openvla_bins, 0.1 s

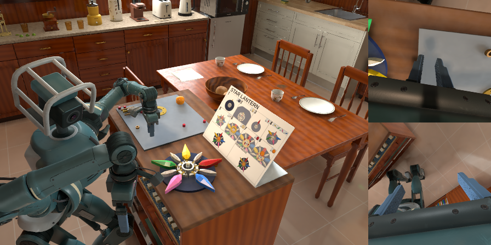R -149 233 788, -3 83 55, -1 55 -83, 110. L -162 47 1430, -2 84 54, -37 -51 77, 25. Base. Camera 911, 2 -83 -55

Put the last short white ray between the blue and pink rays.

128 128 128 128 128 128 255 120 118 142 128 128 128 58 128 128 128
